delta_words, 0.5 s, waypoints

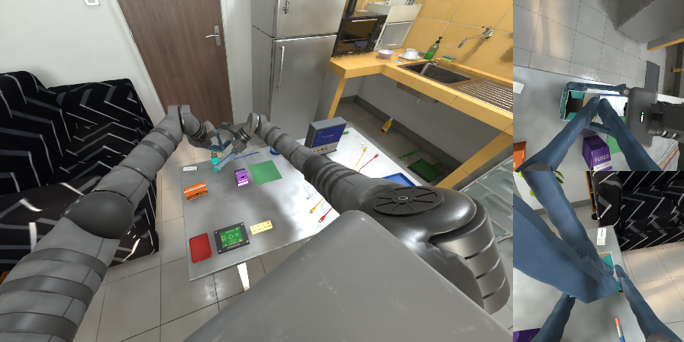R -183 587 581, -73 64 -24, -32 0 95, 51. L -160 514 592, 28 85 45, 85 -44 28, 0. Camera 624, 0 75 66, 100 0 0

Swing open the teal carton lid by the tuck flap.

R right 0 tipaway 0 close 4 L right 0 tipaway 0 open 1
